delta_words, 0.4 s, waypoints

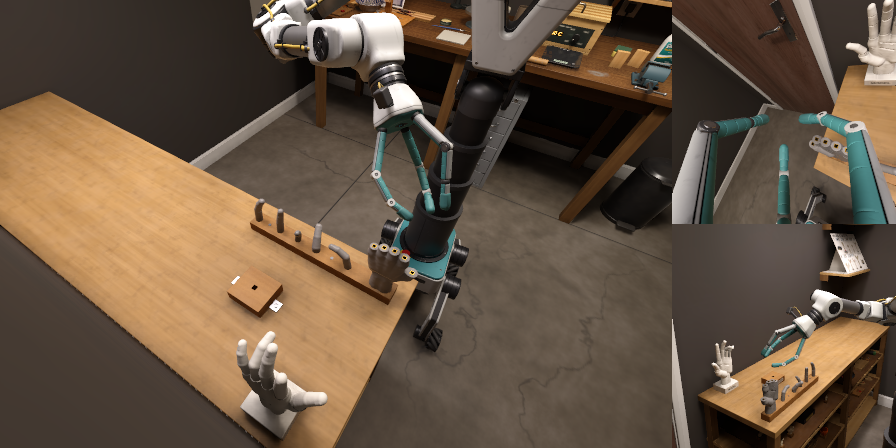R 162 370 356, 32 59 -74, -52 76 38, 52, tips 0 -32 200, 28 16 200, -28 16 200. Base. Camera 653, 3 76 65, 100 -3 0

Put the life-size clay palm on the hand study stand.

R left 60 down 71 away 25 tipaway 25 cw 15 tipright 18 open 1t500500500i500500500m500500500 B500500500
